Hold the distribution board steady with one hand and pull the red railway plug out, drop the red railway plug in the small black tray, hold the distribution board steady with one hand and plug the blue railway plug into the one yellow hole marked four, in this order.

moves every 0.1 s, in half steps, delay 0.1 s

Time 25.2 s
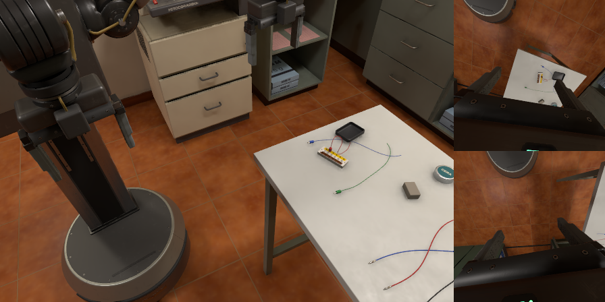C546 R441592339500600500585500553110e374512344 L521595418500600500585500553110e493515474

hold
R500504500 L500502500
R500512500e500512500 L500512500e500512500
R500524500e500526500 L500526500e500526500
R498538500e500538500 L500538500e500538500
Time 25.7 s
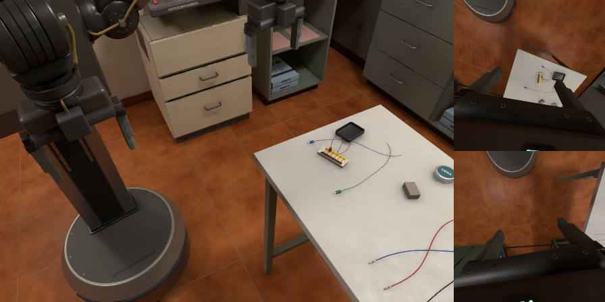C546 R441593339500600500585500553110e374513344 L521597418500600500585500553110e493515474

R500548500e500544498 L500548500e502546502
R500554500e502548496 L500554500e504550502
R500550498e502546498 L498550500e502548500
R500544500e500544498 L498544500e500544500
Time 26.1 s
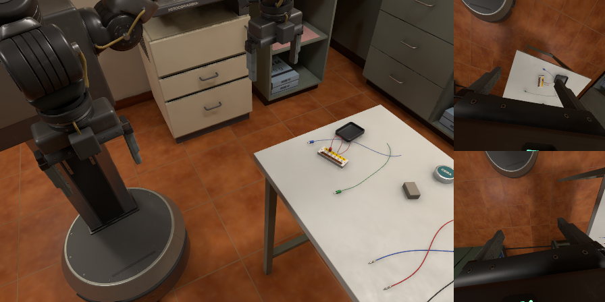C546 R441605339500600500585500553110e374524343 L521608418500600500585500553110e494527474

R498542500e500542500 L498542500e500542500
R498540500e498542500 L500538500e500542500
R498542500e498544500 L500540500e500544500
R500542500e500544500 L500542500e498544500
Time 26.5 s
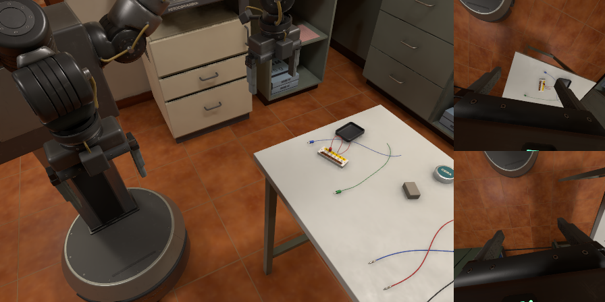C546 R441612339500600500585500553110e374530343 L521616418500600500585500553110e494533474

R500544500e500544500 L500544500e500542500
R500544500e500542500 L498544500e500542500
R500542500e500542500 L498542500e500542500
R500540500e500542500 L500542500e500542500
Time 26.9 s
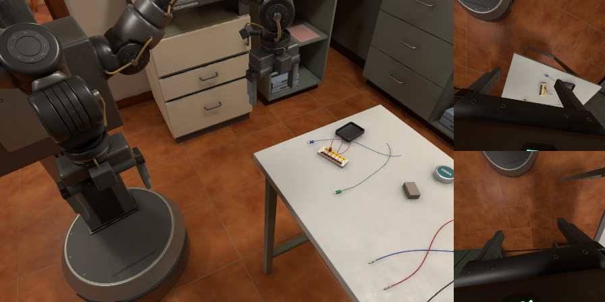C546 R441621339500600500585500553110e374539343 L521625418500600500585500553110e494542474

R500540500e500542500 L500540500e500542500
R498540500e498542500 L500540500e500542500
R498540500e498542502 L500538500e498542500
R500534500e499540506 L500534500e496538498
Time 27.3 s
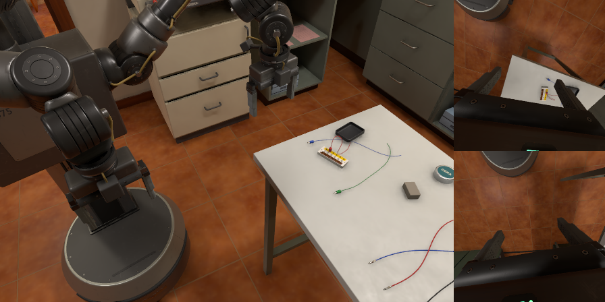C546 R441630339500600500585500553110e374548343 L521633418500600500585500553110e494551474

R500522500e499530506 L498522500e494528499
R500510500 L498510500
hold
hold
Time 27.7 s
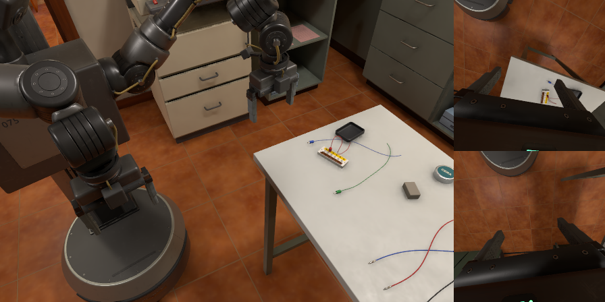C546 R441633339500600500585500553110e374554344 L521637418500600500585500553110e493556474

hold
hold
hold
L516506502498500498500
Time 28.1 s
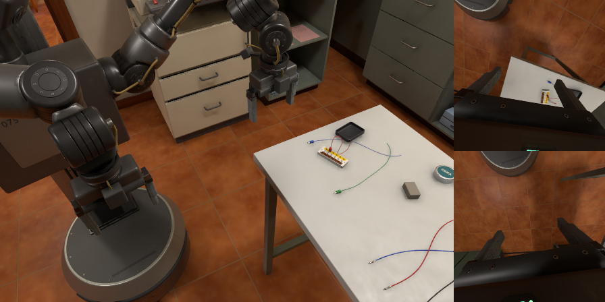C546 R441634339500600500585500553110e374554344 L521637418500600500585500553110e493556474

L537510504494500497494
L563518508491500495500
L581524510489500493489
L596528511487500491500
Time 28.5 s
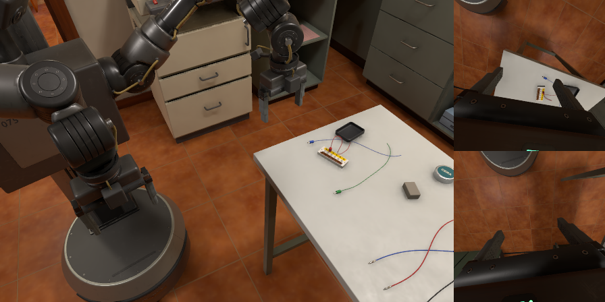C546 R441634339500600500585500553110e374554344 L532641419503600495585500553099e496561475

L602530512485500489496
L606530514483500488500
L608530513483500488495
L608530513485500487500
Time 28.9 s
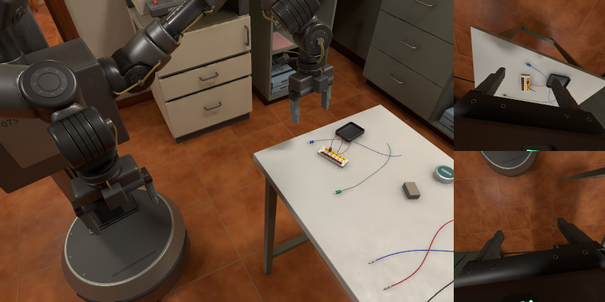C546 R441634339500600500585500553110e374554344 L553647422510598483585501553090e502569477

L604530512485500489496
L596528511487500489500
L585522510487500489500
L563516508489500491500
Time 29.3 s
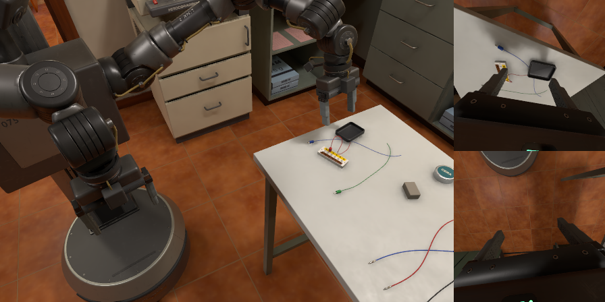C546 R441634339500600500585500553110e374554344 L571652424515596475585500553086e506575475

L541510504
L520504500
R498500498
L500498500
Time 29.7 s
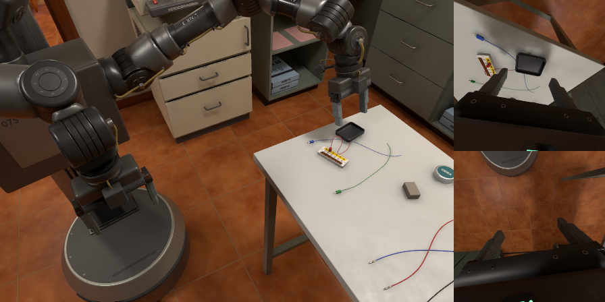C546 R441634339500600500585500553110e374554344 L579654425518594472585500553086e508579473

hold
hold
L502518496498498500500
L503534492498496500500
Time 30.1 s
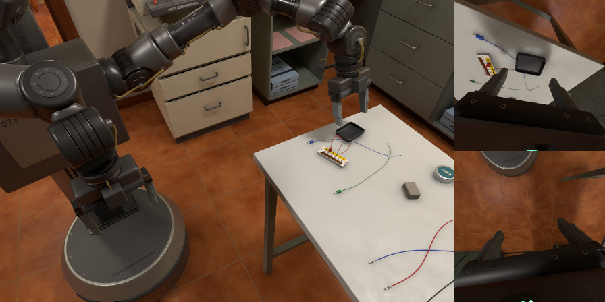C546 R441634339500600500585500553110e374554344 L579655425518594471585500553086e509580473

L503546490
L503544492
L501538494
L500530498
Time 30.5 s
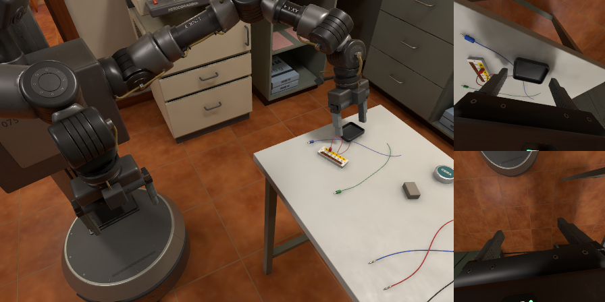C546 R441634339500600500585500553110e374554344 L579663423518594471584501554086e510584473

L500516498
hold
hold
L500498500500498498477
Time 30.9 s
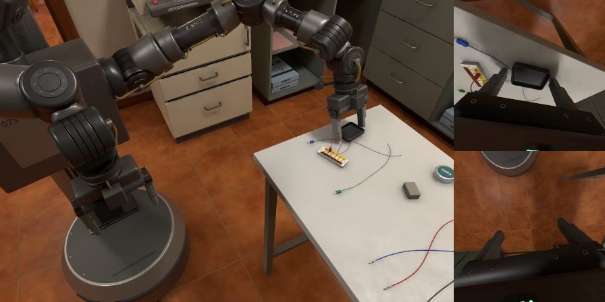C546 R441634339500600500585500553110e374554344 L579666423518594471584501554086e511586473

hold
L500500500500500500500
L498500500
hold
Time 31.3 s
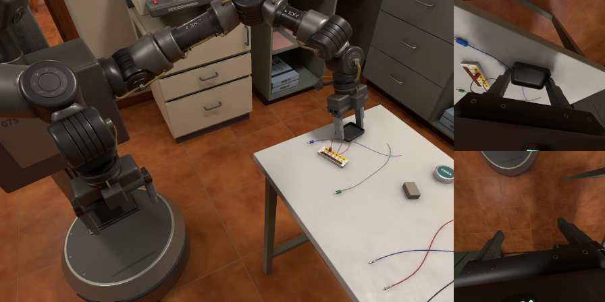C546 R441634339500600500585500553110e374554344 L579666423519594471584500555069e511586473

hold
L500500500500500500493
hold
L500498500500500500504
hold
L500496500
L502486500500498500500
L510474501500494500500
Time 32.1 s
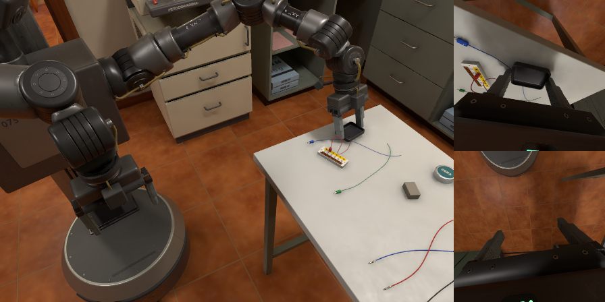C546 R441634339500600500585500553110e374554344 L580665423519594471583500555069e511586473

L530478503500484500500
L549490505502472500500
L551502505502472500500
L540502502500478498500
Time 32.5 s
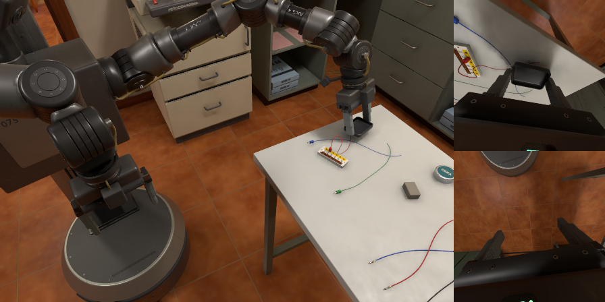C546 R441634339500600500585500553110e374554344 L587662424522594475575500566069e512585468

L520500502
L506498501
L500498500500500500500
hold
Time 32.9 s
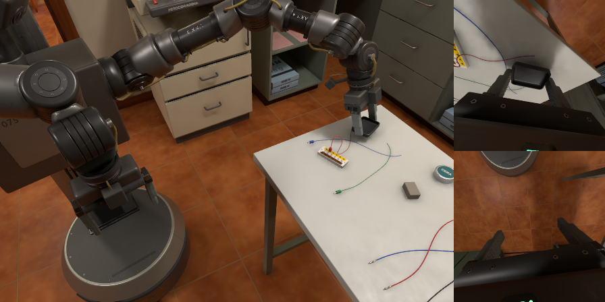C546 R441634339500600500585500553110e374554344 L590662424525594476571500571069e513586464

hold
L500502496500494500500
L499502492500488500500
L499504488500484500500
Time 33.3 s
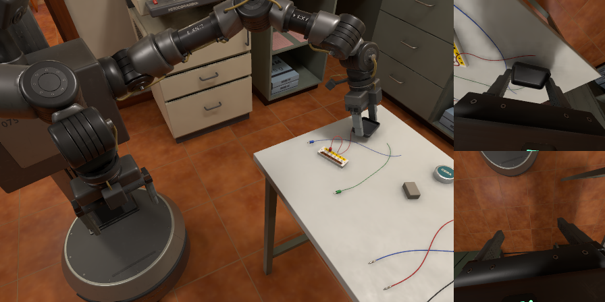C546 R441634339500600500585500553110e374554344 L591663424525594477568500574069e513586463

L499506486500482500500
L499508486500484500500
L499508490500488500500
L500510496
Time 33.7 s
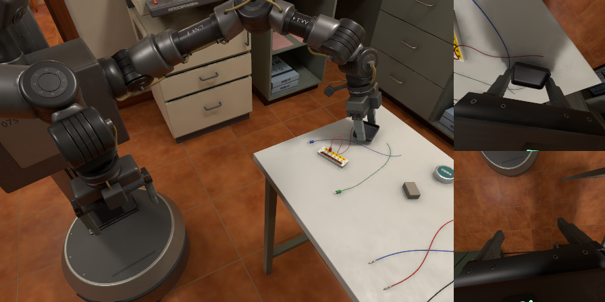C546 R441634339500600500585500553110e374554344 L590664421527594480560500580069e514587461

L498512498500498500515
hold
L500504500
L500502500
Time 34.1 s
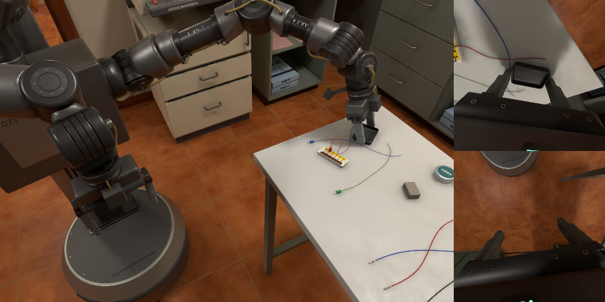C546 R441634339500600500585500553110e374554344 L590666421528594480558500581079e514588461

hold
hold
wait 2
L498482500
L498464500500500500496
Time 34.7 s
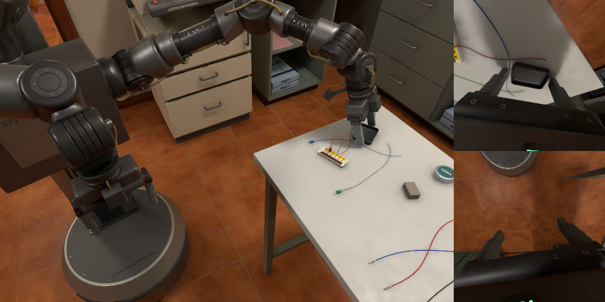C546 R441634339500600500585500553110e374554344 L590666421528594480559500581084e514588461

L491446491502502502500
L482440478505504506486
L469448449509510509500
L455466428513516513489
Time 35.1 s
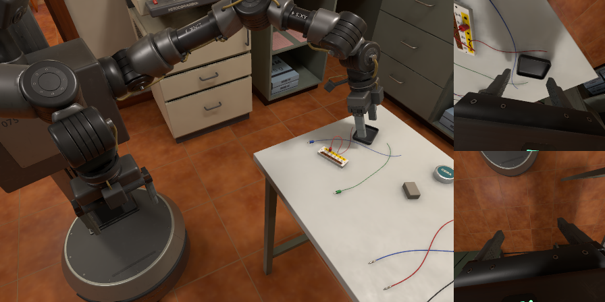C546 R441634339500600500585500553110e374554344 L588655418525595481560500580068e512581455

L438484422514518517500
L427496431514516517492
L422506447514514515500
L428508461511512511497
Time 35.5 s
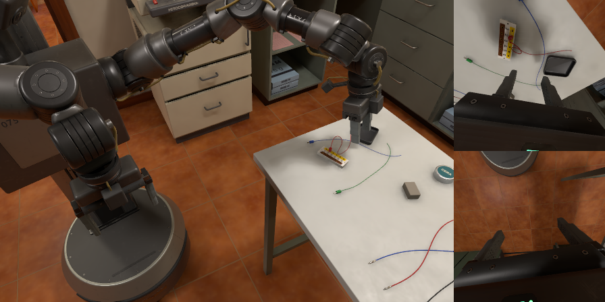C546 R441634339500600500585500553110e374554344 L577653405514598488568499573049e510577444

L443508473507508509500
L462506482505506508500
L481504492
L494502497
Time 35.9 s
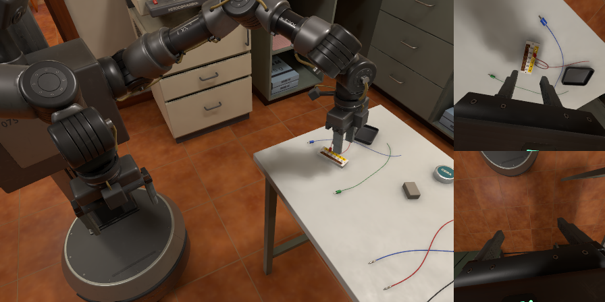C546 R441634339500600500585500553110e374554344 L565654398507600493573500568046e508574440

hold
hold
R509502505508506497500 L502516498
R519506512516514494500e498510482 L502532498
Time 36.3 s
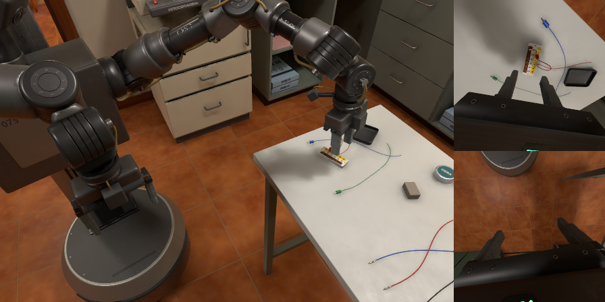C546 R441634339501600502585499552110e374554343 L565655398507600493573500568046e508574440

R534512519525524491500 L504546498
R545514526533530487497 L504548498
R553514529541534484500 L502542496
R555514529543538484496 L502532496500500500460
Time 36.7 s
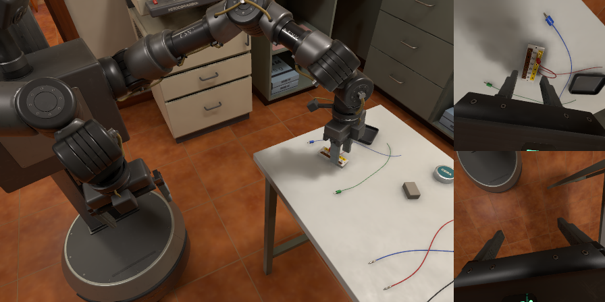C546 R448636344509598519592485536107e374559337 L565664397506600493573500568046e510578440

R557514531545540484500 L500516498500500500460
R557512532545540484500 L500506500500500500460
R559512530542538482500 L500500500498500498460
R559510528542538482497 L500496500
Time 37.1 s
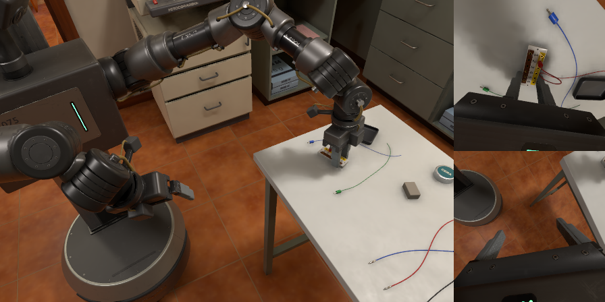C546 R460639350527586542595469502106e374573322 L566667397506600493573500568030e511580439

R559510528542538482500 L498480500500500500500
R561510528545538484500 L496460496
R561510526545540484500 L485432489500504500500
R559508524544540482497 L472414483500508500500
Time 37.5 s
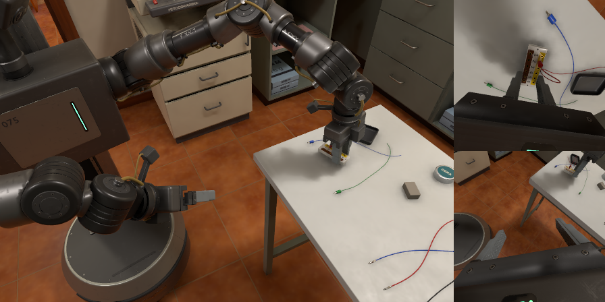C546 R473641355549567555587463467103e373592311 L565662396507600493573500568030e510578440

R557506525542540482500 L457410474500512500500
R556508523542540482500 L446424465502514500500
R558508520544540482500 L431452455502516500500
R560510520544540482500 L418480446500520502500
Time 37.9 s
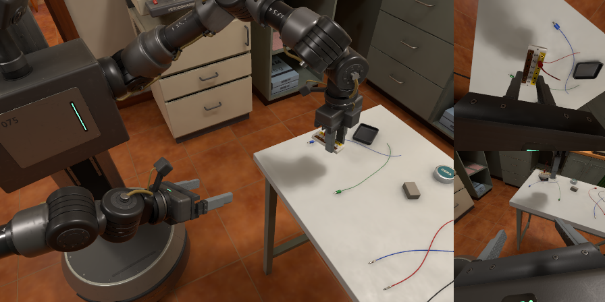C546 R486643360574540554566471431100e374618306 L554644389507599492580499560030e503566439

R558508520542538482500 L410500439500524502500
R556508521542538482496 L405508437500526502500
R552508517539536484500 L403512435500526502500e499500486
R546508514535532487500 L403512435498524500500e500504482
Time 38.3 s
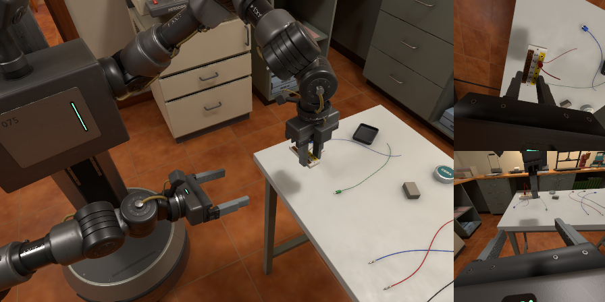C546 R496645364589518542545487412096e376635310 L537645378505600492588499547030e501563437

R533504511527526489500 L412510440498522500500e502510476
R521504508517518492500 L418508448500522502500e501512472
R510498503508508495500 L438506460500516502500
L459506472500510500500
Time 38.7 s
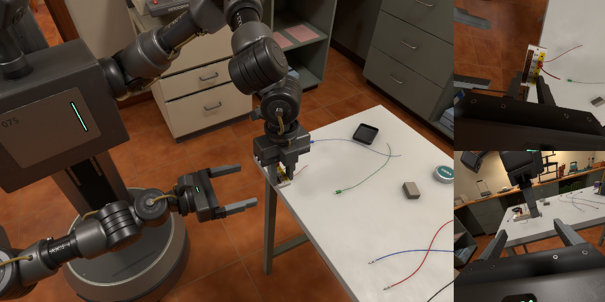C546 R503646365595507530530500405096e379648317 L520647366503600491595500533030e501565433

R500500502 L481502486
hold
hold
hold
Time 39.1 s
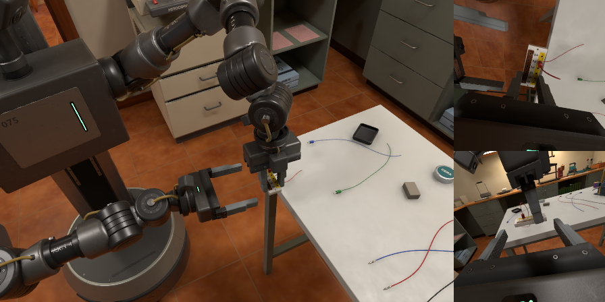C546 R503646366595506530530500405096e380649318 L516648364503600491595500530030e500565430

hold
R513500505
R529500509500500500497
R548502515
R554504515500500498500
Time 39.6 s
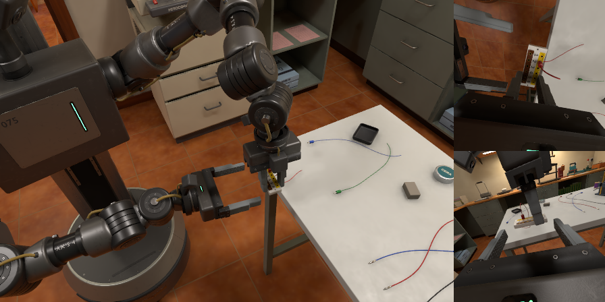C546 R507646367595506530530500405095e384647322 L516648364503600491595500530030e501565430

R550504515 L500500500500502502500
R541502512
R533500511 L498500500500500500500
R523500508
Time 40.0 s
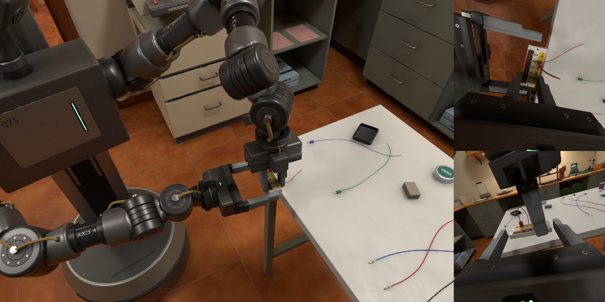C546 R517647370595505530531499405093e391645331 L516648364502600491596500529030e501565430

R513500505
hold
hold
R498500500500500500460
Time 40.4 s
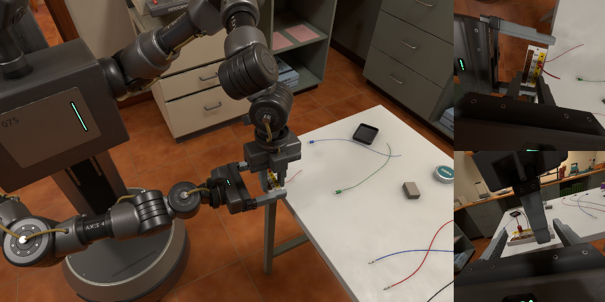C546 R519647370595505530530499405093e392645332 L516648364503600491595500530030e501565430

R498500500500500500460
R500500500500500500460
R500500500500500500460
R500500500500500500490
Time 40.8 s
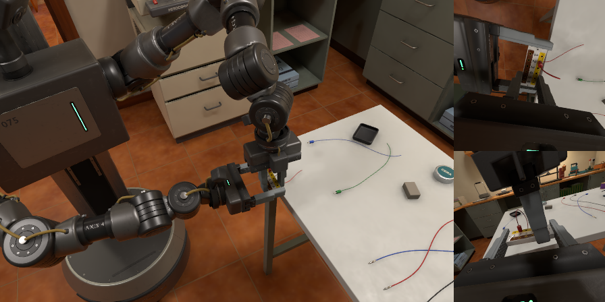C546 R519647370595505530530499405080e392645332 L516648364503600491595500530030e501565430

R500500500500500500490
R500500500500500500490
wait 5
L500498500500500500514
hold
hold
hold
R498498500
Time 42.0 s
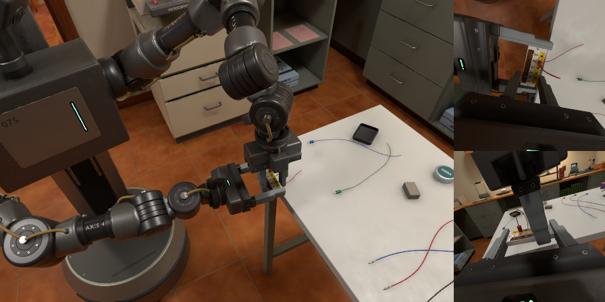C546 R519647370595505530530499405080e392645332 L516648364503600491595500530044e501565430

hold
L500490500
L500474500
L498462500496504500500
L498458504492514501500
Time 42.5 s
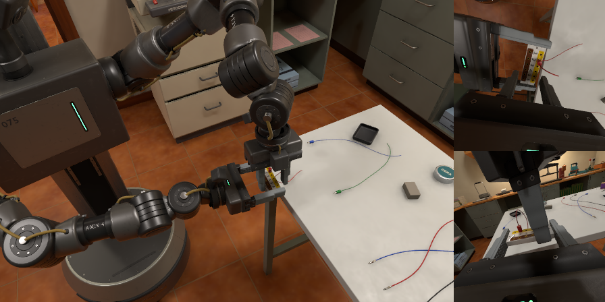C546 R519647370595505530530499405080e392645332 L517646364503600491595500530044e500564430

L501466510488528501500
L502480516482540502500
L502490518478548504500
L502494520476552504500
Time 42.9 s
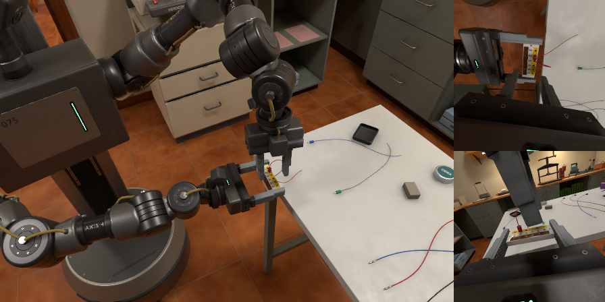C546 R519647370595505530530499405080e392645332 L516639365500598482599502512044e500562439

L500494520478552504500
L500492520478552504500
L498492520478552504500
L500492520476552504500
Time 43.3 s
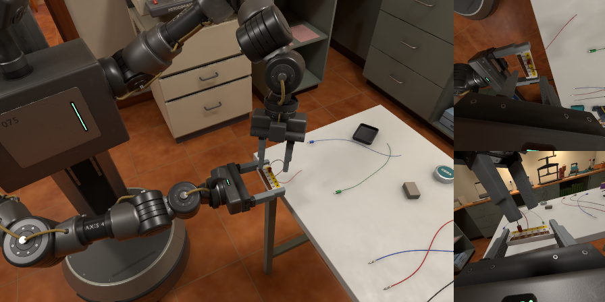C546 R519647370595505530530499405080e392645332 L517637370486594468595504471044e505567454

L500494520478548504500
L500494520480542504500
L497500514486532503478
L499512508492518503500
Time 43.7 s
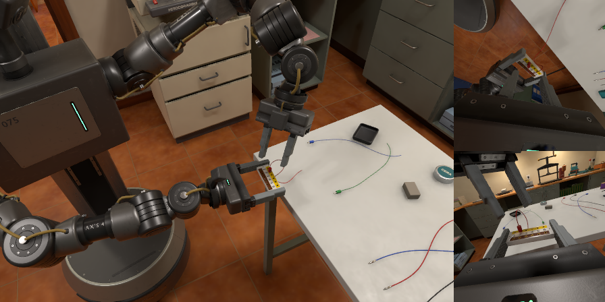C546 R519647370595505530530499405080e392645332 L517636374473588462582501443044e506571460

L498514502
L500510500
hold
hold
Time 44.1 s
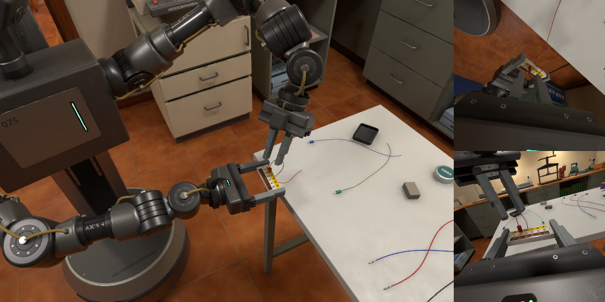C546 R519647370595505530530499405080e392645332 L517638375469587461578499437022e507573461

hold
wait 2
L494514497
L489528491
L489532489
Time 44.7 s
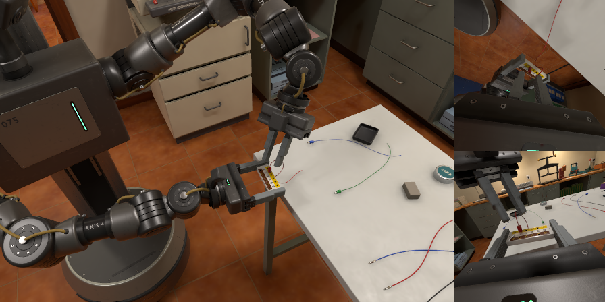C546 R519647370595505530530499405080e392645332 L516641374469587461578500437022e508574461

L493524491
L495512494
hold
hold
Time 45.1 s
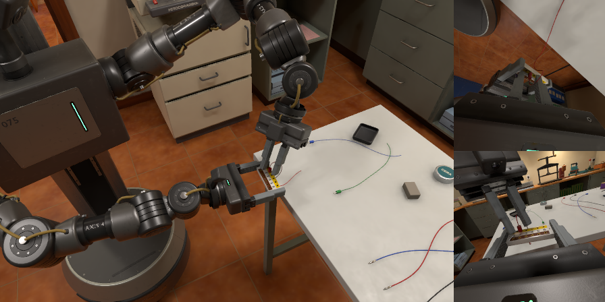C546 R519647370595505530530499405080e392645332 L515644373469587461578500437022e509575460

L498500500500500500478
hold
hold
hold
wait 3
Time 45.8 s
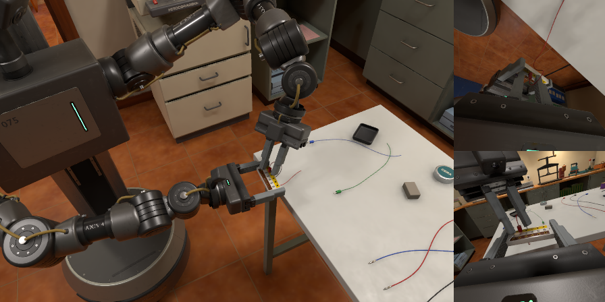C546 R519647370595505530530499405080e392645332 L515644373469587461578500437017e509575460

hold
hold
hold
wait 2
L500490500
